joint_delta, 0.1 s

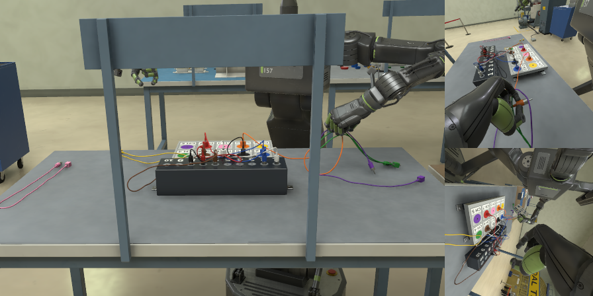R joints 90 92 -86 93 -24 83 27, 396 -367 271, 65 57 -51, -65 76 1, 13, tips 15 27 124, 15 66 125, 6 43 74, -10 40 66, -22 39 59. L joints 66 87 -79 119 128 -63 -35, 281 252 131, -44 -23 -87, -47 88 0, 1, tips 17 -35 106, 18 -56 109, 7 -46 63, -10 -43 55, -22 -42 50. Torso joints 455. Base. Camera 1660 532 530, -85 -42 -31, -44 90 -2

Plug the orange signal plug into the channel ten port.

R500500500500500500500499t500500500i500500500m500500500r500500500l500500500 L500500500499500500500499t505472478i508531473m500500500r500500500l500500500 B500500500
